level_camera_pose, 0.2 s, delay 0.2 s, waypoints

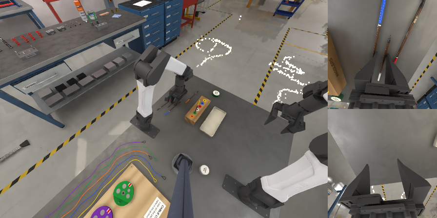R 560 517 220, -5 100 0, -80 -4 60, 75. L 66 618 448, 1 100 -10, -72 7 69, 27. Camera 632, 0 84 54, 100 0 0
R640629305495600500420496560075 L516655362501600490428507569027

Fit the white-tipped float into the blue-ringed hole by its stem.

L517650364488598482428504569027
